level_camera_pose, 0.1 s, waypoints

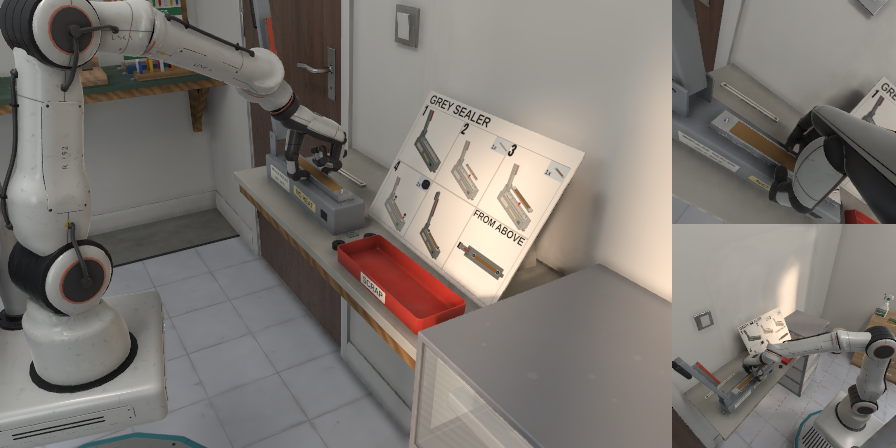R -46 524 1212, 0 100 2, 88 0 48, 14, tips 24 41 154, 24 92 156, 9 62 96, -14 57 86, -30 57 77. Base. Camera 592, 0 47 88, 100 0 0
R488631553500600502588500548014t500500500i500500500m500500500r500500500l500500500 B500500500

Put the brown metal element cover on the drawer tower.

R488631553500600502588499547000t500509497i501492497m500500496r500501496l500501498
